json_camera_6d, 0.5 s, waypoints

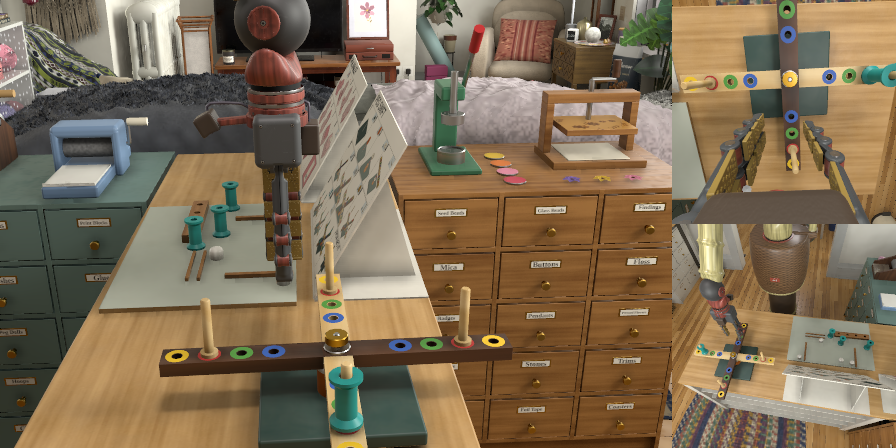R -63 37 910, 2 93 36, 6 36 -93, 52. Base. Camera 574, -1 -93 -37
{"arm": {"position": [-0.063, 0.037, 0.910], "rotation": [0.998, -0.040, 0.047, 0.058, 0.357, -0.932], "gripper": 0.052}, "base": [0.000, 0.000, 0.000]}

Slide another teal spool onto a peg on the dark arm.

{"arm": {"position": [-0.141, -0.007, 1.089], "rotation": [0.998, -0.038, 0.049, 0.060, 0.362, -0.930], "gripper": 0.052}, "base": [0.000, 0.000, 0.000]}
